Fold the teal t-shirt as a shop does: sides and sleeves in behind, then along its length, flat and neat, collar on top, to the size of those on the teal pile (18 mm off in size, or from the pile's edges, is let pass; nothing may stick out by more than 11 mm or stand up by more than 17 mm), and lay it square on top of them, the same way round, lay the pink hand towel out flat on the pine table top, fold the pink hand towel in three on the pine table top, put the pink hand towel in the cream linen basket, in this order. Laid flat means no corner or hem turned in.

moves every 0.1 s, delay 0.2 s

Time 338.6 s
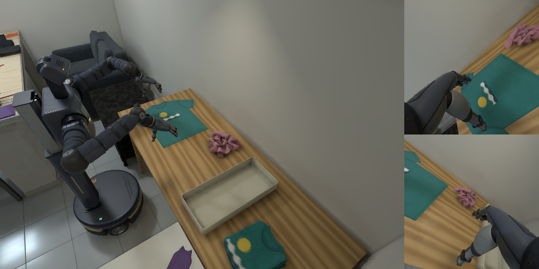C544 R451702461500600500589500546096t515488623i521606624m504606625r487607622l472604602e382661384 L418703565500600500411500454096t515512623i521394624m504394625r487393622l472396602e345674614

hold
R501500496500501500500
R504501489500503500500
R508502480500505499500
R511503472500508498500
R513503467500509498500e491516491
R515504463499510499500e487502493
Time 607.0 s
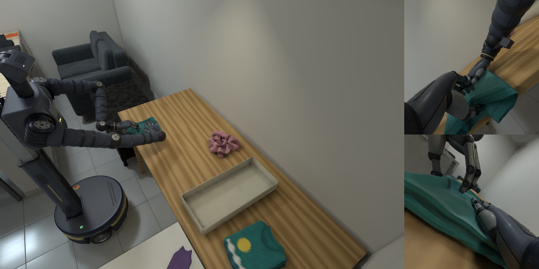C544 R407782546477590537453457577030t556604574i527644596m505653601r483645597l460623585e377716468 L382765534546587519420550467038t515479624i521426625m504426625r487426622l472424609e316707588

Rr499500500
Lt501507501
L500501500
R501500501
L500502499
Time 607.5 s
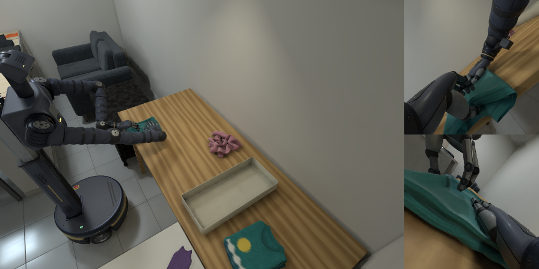C544 R408782546478590537454456577030t556604574i527644596m505653601r483645597l460623585e376714472 L382765534546586519420550467038t515479624i521426625m504426625r487426622l472424609e316706588

hold
hold
hold
R502497499e504504488
R503493498e508506477 Lt501506500
R503490495e509505472
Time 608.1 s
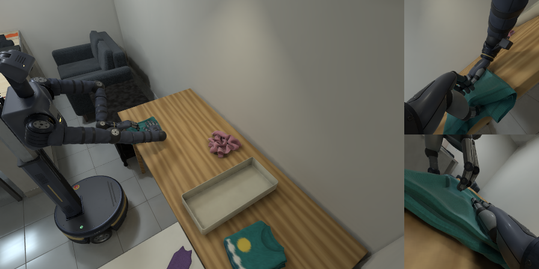C544 R408782546478590537454457577030t556604574i527644596m505653601r482645597l460623585e376714473 L382765534546586519420550467039t515480625i521426625m504426625r487426622l472424609e316706588

R502490492
R503493487
R503497483500499500500
R503500480
R504501478500499500500
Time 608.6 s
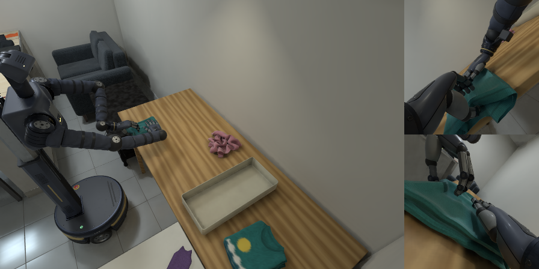C544 R410778543478590537454457577030t556604574i527644596m505653601r482645597l460623585e381716460 L382765534546586519420550467039t515480624i521426625m504426625r487426622l472424609e316707588

R504500476
R503499477500499501500 Lt501505501
R503500479500499501500
R504501482500499500500
R503505486500499500500
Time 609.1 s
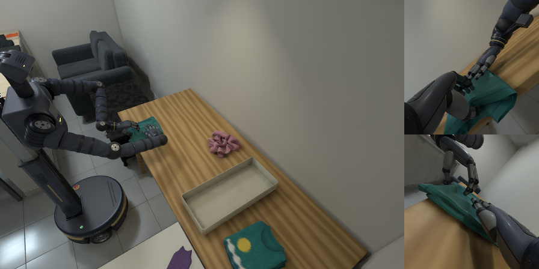C544 R412778530477590536452457577030t556604574i527644596m505653601r482645597l460623585e383718448 L382765534546586519420550467039t515480624i521426625m504426625r487426622l472424609e316707588

R502509490
R502511494
R501510496
hold
hold
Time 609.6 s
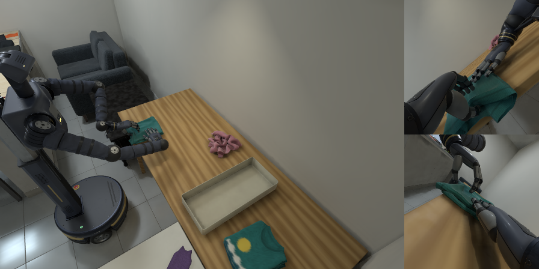C544 R413781523477590536451457576030t556604574i527644596m505653601r482645597l460623585e382719446 L382765534546587519420550467039t515480625i521426625m504426625r487426622l472424609e316707588

Lt501505500
hold
hold
R502501500
R503501501 L500501500
R504500503
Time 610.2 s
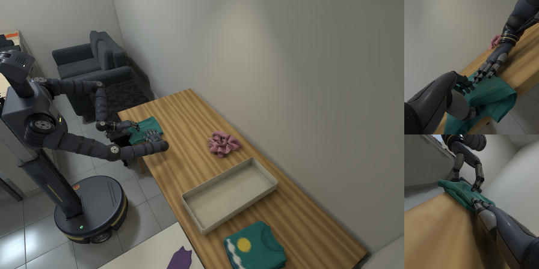C544 R413782523477590536451457576030t556604574i527644596m505653601r482645597l460623585e382719446 L382765534546587519420550467039t515480624i521426625m504426625r487426622l472424609e316707588

R505500503 L500502500
R505501503500501500500
R506501503 Lt501504500
R506501504
R506500503 Lt501504501
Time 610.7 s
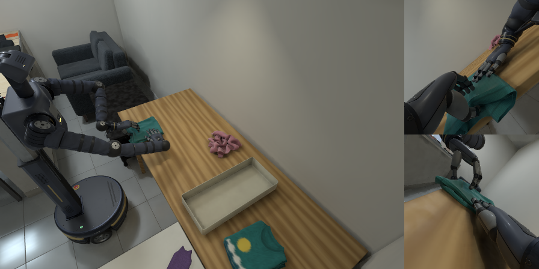C544 R416782524477590537452457576030t556604574i527644596m505653601r482645597l460623585e382718452 L382765534546586519420550467039t515481624i521426625m504426625r487426622l472424609e316707588

R503500502499501500500
R501500502 Lt501503501
R501501500
hold
L500501500
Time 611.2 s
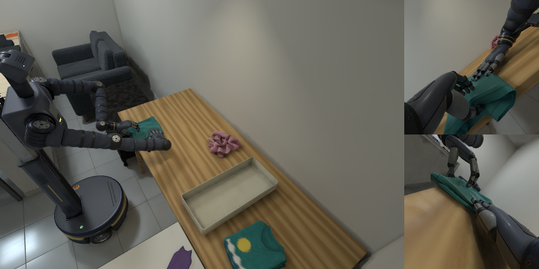C544 R418782525477590537453457577030t556604574i527644596m505653601r482645597l460623585e381714462 L382765534546587519420550467039t515480624i521426625m504426625r487426622l472424609e316707588

hold
L500502500
hold
R500499500e501501494
R501495500500499500500e503502484
R500492499l499499500e504504475
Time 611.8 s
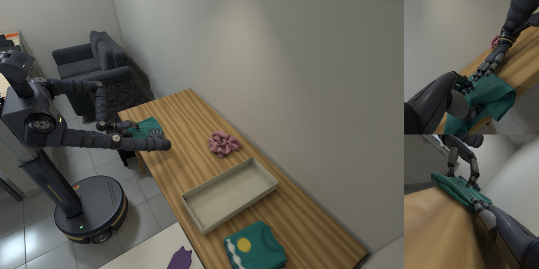C544 R418782525477590537453457577030t556604574i527644596m505653601r482645597l460623585e381714463 L382765534546587519420550467039t515480624i521426625m504426625r487426622l472424609e316707588

R494492495500499500500
R488495492l500500499
R485500491l500501500
R487503492 L500501500
R492508495
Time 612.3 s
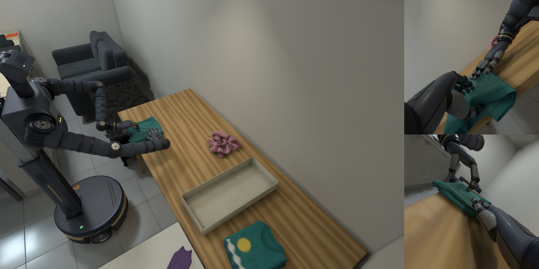C544 R415779523477591536451458576030t556604574i527644596m505653601r482645597l460622585e383717447 L382765534546587519420550467039t515480624i521426625m504426625r487426622l472424609e316707588

R497511498l500500499 L500502500
R499508500l500501498
hold
Rl500501499 L500501500
Rr501500500l500502498 Lt500504500
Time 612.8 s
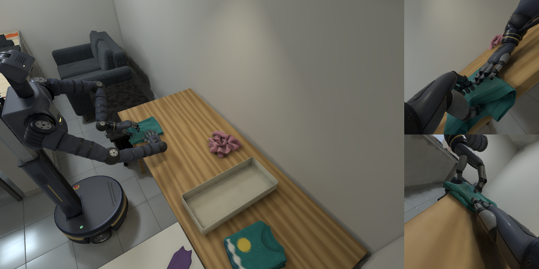C544 R411783521477590536451457576030t556604574i527644596m505653601r482645597l460622586e382720441 L382765534546587519420550467039t515480624i521426625m504426625r487426622l472424609e316707588

hold
R500501500l500502497
Rl500501499
R500501500 Lt500503501
Rr500499501
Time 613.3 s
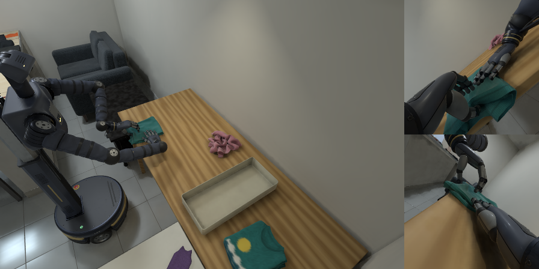C544 R411783521477590536452457576030t556604574i527644596m505654601r482645597l460624584e382721442 L382765534546587519420550467039t515480624i521426625m504426625r487426622l472424609e316707588

R501501501m499500501
R503501502 L500502500
R504501503
R504501503m500498502
R505501503m500499500 L500501500
R505501503i500501498m500499501 Lt500504500
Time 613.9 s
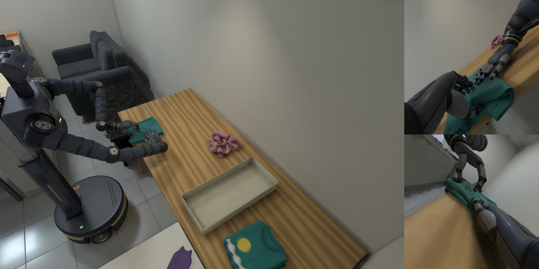C544 R412783522477590536451457576031t556604574i527644596m504654601r483645597l460625583e382720444 L382765534546587519420550467038t515480625i521426625m504426625r487426622l472424609e316707588

R504501503
R504501502499500500500 L500502500
R504501502r499499501
R504502503
R503502502i500501496
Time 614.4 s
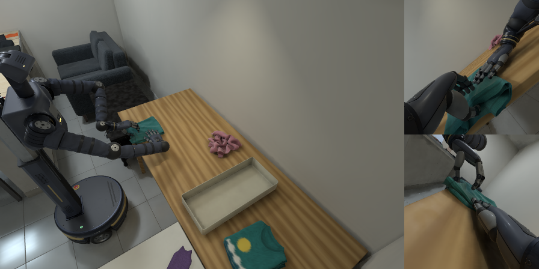C544 R414783523477590536451457576030t556604574i527643597m505654602r483645597l460625583e382719450 L382765534546587519420550467038t515480624i521426625m504426625r487426622l472424609e316707588

Rm499498501
Ri500502495r499499502
Ri499500500
Ri500498503l500499500 Lt500505500
Rt500501500i500498504m499499502r499499501
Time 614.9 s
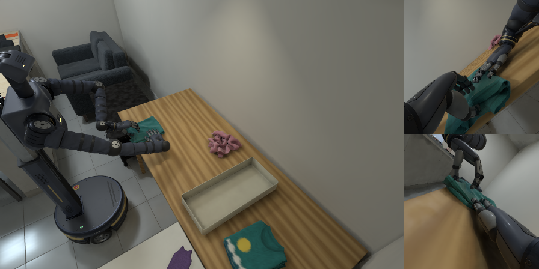C544 R415783524477590536451457576031t556604574i527645593m505653601r483645597l460625583e382718454 L382765534546587519420550467038t515479624i521426625m504426625r487426622l472424609e316707588

Ri500498504r499498501l500498502
Ri500499502l500498502 L500502500
Rt500499500
Rt500500501l500498502
Ri499500501
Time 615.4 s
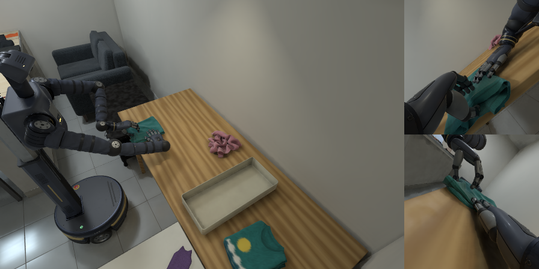C544 R415783524477590536451457576030t556604574i527643597m504654602r482645597l460623585e382717454 L382765534546586519420550467038t515480624i521426625m504426625r487426622l472424609e316707588

Rl500499501 Lt501505501
hold
Ri500500499r499499502 Lt501506501
Rl500500501
R502501501499501500500i500501498
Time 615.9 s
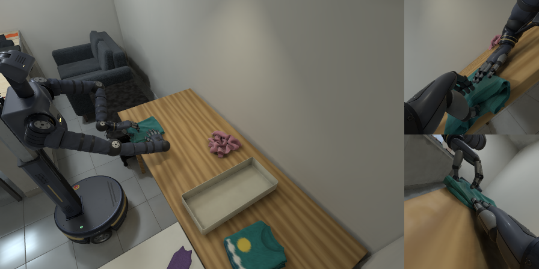C544 R415783524477590536451457576030t556604575i527644597m504653602r482645597l460622586e382717454 L382765534546586519420550467038t515479624i521426625m504426625r487426622l472424609e316707588

R503502502499502500500i500501498l500500501
R504502503
R505501503i500501497 Lt501506501
R505501503i499501497l500499500
R503501503498501500500i499501496
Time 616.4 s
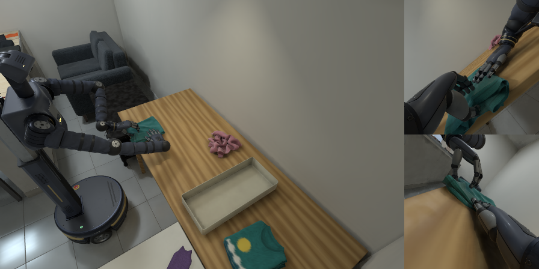C544 R416783524477590537452456576030t556604575i527643598m504653602r482645598l460623586e382717456 L382765534546586519420550467038t515479624i521426625m504426625r487426622l472424609e316707588

Ri499502496l499500499 Lt501507501
Ri500503494l499501499
Ri500501497r500499501
Ri500499502
Ri500498504
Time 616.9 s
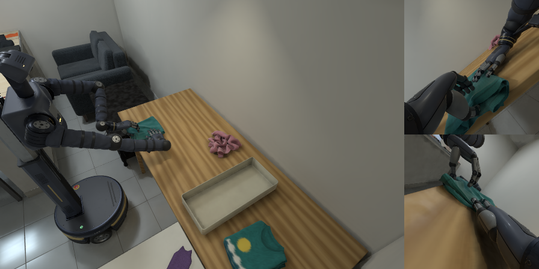C544 R417783525477590536452457577031t556603575i526645594m504653602r482645598l460623585e381715461 L382765534546586519420550467038t515480624i521426625m504426625r487426622l472424609e316707588

R501498501i500498504r499499501 L499500499
R502493501500500500500 L497497498
R500489501r499499500 L494492496
R498486502500500501500 L491489495t500504500
R494489506m500501499r501501499 L487487495501502497500t499497499e500495503
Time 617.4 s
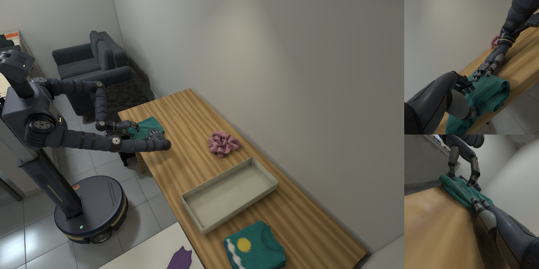C544 R418782525477590536452457577030t556603575i527643597m504653603r482644598l460623585e382715458 L382765533546587519420550467041t516482625i521426625m504426625r487426622l472424609e316707588

R490494513m501501499 L482488496502505494500t499495499e498495505
R486498519 L478490498502506493500t499495499e494498507
R484499524501500500500 L476492499502506492500t500497500e491500509
R484500525 L474494500502507492500e487504510
R485500523 L473496500502507492500e481511511
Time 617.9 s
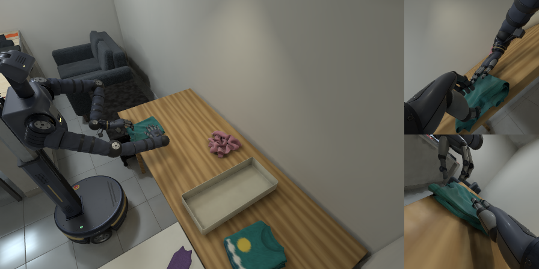C544 R413777531477590536452457577030t556603575i527643597m504653602r483645597l460623585e383717451 L374758531553583518422556473040t515482624i521426625m504426625r487426622l472424609e315705590

R489500517 L474498499502507492500e477515511
R493501511 L475500498502507492500e475515510
R496504506 L476502498501507493500e474515509
R497507504 L476503497501507493500e474514509
R498509503 L477502497501507493500e473513508
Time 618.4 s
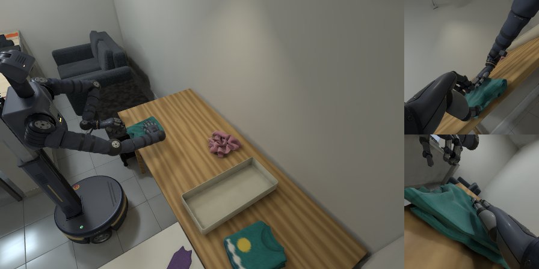C544 R407777541477590537452457576030t556603575i527643597m505653602r483645597l460623585e381718456 L360756530568572513429569486039t515480624i521426625m504426625r487426622l472424609e304711596

R499509502 L478503497500507493500e472512507
R499508501 L482503497500506494500e476510506
R499506501 L487503498501504496500e483507504
R501504499 L493502499501502498500e490504502
L497501499500501499500
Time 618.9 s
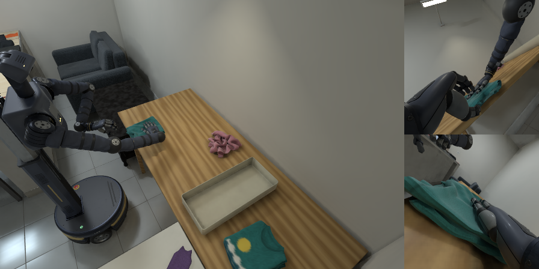C544 R405782543476590537452456576030t556603575i527643597m505653602r483645597l460623585e379719460 L348757528577563505437578495039t515480624i521426625m504426625r487426622l472424609e289718600

R500501500
hold
hold
R500502500
R500505500
R500504500
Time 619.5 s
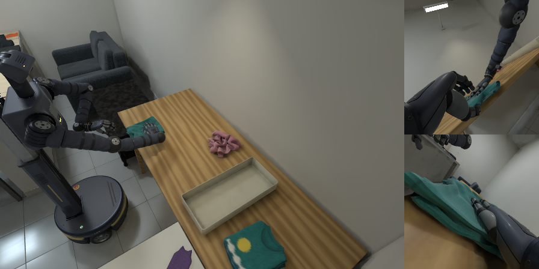C544 R406783543477590537452456576030t556603575i527643597m505654602r483645597l460623585e378719461 L346757528579561504439579497039t515480624i521426625m504426625r487426622l472424609e287719601

R500503500
Rt499501500
R500503500m499499501
R500503499i501499502r499499501
R499503499t501500500
